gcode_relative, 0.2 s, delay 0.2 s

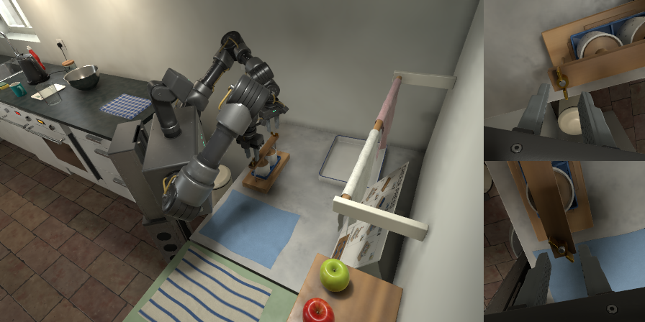R 324 77 196, 1 0 -100, 76 -65 1, 33. L 449 252 200, -1 1 -100, -93 -37 1, 34. Base. Camera 282 -887 1026, -1 75 -66, 98 -12 -14

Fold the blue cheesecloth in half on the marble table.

T1 G91 G1 X-0.3 Y-10.7 Z6.2 A0.0 B-0.1 C-6.4 S36.5
T2 G91 G1 X-3.7 Y-4.4 Z3.8 A0.5 B0.0 C7.5 S34.3
